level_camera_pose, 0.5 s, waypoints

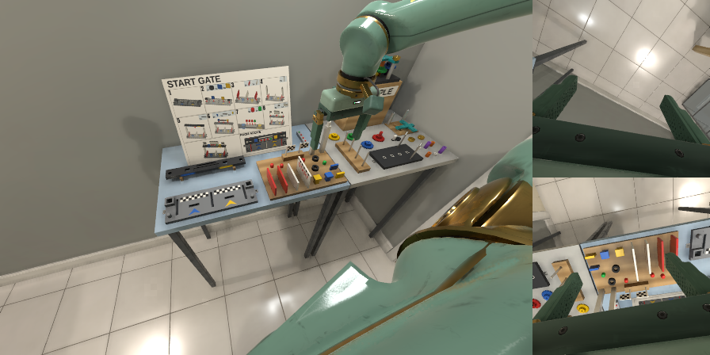R 173 294 394, 0 100 1, -95 1 -32, 110. L -498 279 36, 0 100 0, -81 0 -58, 110. Base. Camera 529, 0 74 67, 100 0 0
R543574348500600501405501468110 L375570259500600500419500442110 B500500500

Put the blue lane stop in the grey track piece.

R564577351499600505403498525110 L376570259
